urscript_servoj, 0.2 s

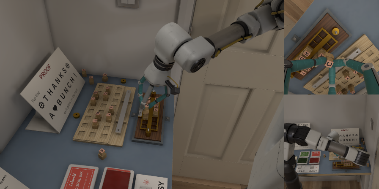R joints 23 71 -60 140 36 -79 32, 397 -287 116, 27 -3 -96, 78 60 19, 9, tips 0 -19 199, 5 4 199, -6 4 199. Torso joints 488. Base. Camera 117 277 691, 35 -68 -64, -87 -49 5
servoj([0.4016, 1.2428, -1.0411, 2.4496, 0.6314, -1.3758, 0.5538])
rq_move(242)
set_thumb([0.000, -0.019, 0.199])
set_index([0.005, 0.004, 0.199])
set_middle([-0.006, 0.004, 0.199])
set_torso([0.488])
set_base([0.000, 0.000, 0.0000])

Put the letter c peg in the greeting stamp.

servoj([0.2246, 1.3487, -1.0387, 2.4540, 0.4273, -1.2331, 0.8959])
rq_move(255)
set_thumb([0.000, -0.006, 0.195])
set_index([-0.001, -0.004, 0.196])
set_middle([0.002, -0.007, 0.195])
set_base([0.000, 0.000, 0.0001])
